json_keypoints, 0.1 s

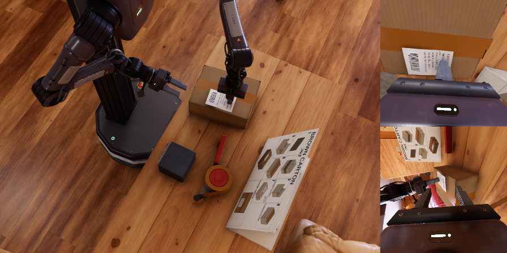R 317 -115 167, 90 10 -42, -42 -4 -91, 63. L 515 -58 118, 1 -7 -100, 100 7 0, 0. Base. Camera 665 -877 1624, -16 39 -91, 93 38 0
{"right": {"points": [209.0, -127.4, 217.5, 334.6, -113.4, 205.0, 300.1, -117.0, 129.6]}, "left": {"points": [514.4, -49.7, 237.4, 525.2, -57.5, 117.7, 505.3, -58.8, 117.7]}, "base": [0.0, 0.0, 0.000]}

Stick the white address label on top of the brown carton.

{"right": {"points": [195.0, -146.8, 224.9, 321.7, -129.2, 212.8, 281.3, -134.8, 130.4]}, "left": {"points": [514.5, -49.7, 234.6, 525.2, -57.6, 115.0, 505.2, -58.9, 114.9]}, "base": [-0.1, 0.1, 0.000]}
